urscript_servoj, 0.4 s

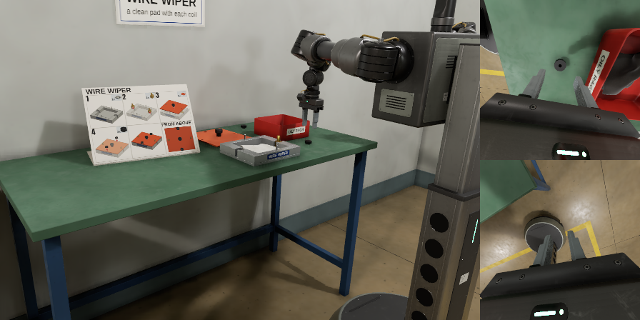R joints 114 55 -121 140 -73 0 -2, 359 -342 138, 0 0 -100, -12 -99 0, 30. L joints 96 -6 -113 61 -72 17 68, 591 18 92, -1 0 -100, 100 0 -1, 56. Torso joints 784. Base. Camera -709 1220 481, 80 -51 -31, -53 -85 2
servoj([1.9901, 0.9667, -2.1056, 2.4505, -1.2745, 0.0087, -0.0291]) # right
rq_move(186) # right
servoj([1.6763, -0.0981, -1.9752, 1.0689, -1.2572, 0.2926, 1.1865]) # left
rq_move(125) # left
set_torso([0.784])
set_base([0.000, 0.000, 0.0000])

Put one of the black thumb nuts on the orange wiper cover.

servoj([1.6592, -0.0955, -1.9774, 1.0671, -1.2408, 0.2764, 1.1853]) # left
set_base([0.000, 0.000, 0.0002])
